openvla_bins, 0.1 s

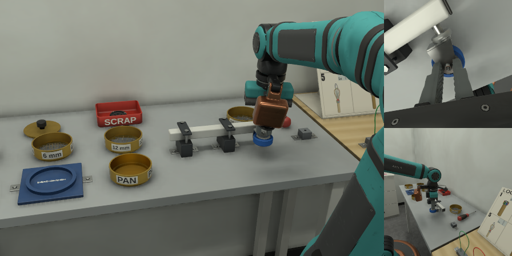R 181 3 1086, -3 89 46, 100 5 -2, 15. Camera 576, 2 -89 -46

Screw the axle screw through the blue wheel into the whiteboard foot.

128 128 128 128 127 128 1
